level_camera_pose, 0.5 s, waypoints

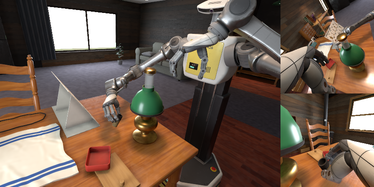R -101 449 686, 43 77 -47, -38 -32 -87, 22, tips 15 31 134, 25 68 136, 7 70 135, -12 64 131. L 181 142 531, 0 100 0, 98 0 -19, 72, tips 11 -6 134, 25 -95 136, 6 -95 135, -11 -96 132. Base. Camera 1317, 2 40 92, 100 -5 0
R475612422543577453462468413022t500500500i500500500m500500500r500500500 L545536383500600500598500481072t500500500i500500500m500500500r500500500 B500500500

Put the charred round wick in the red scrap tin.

R478607415532586460487463408007t503527490i498482494m499491496
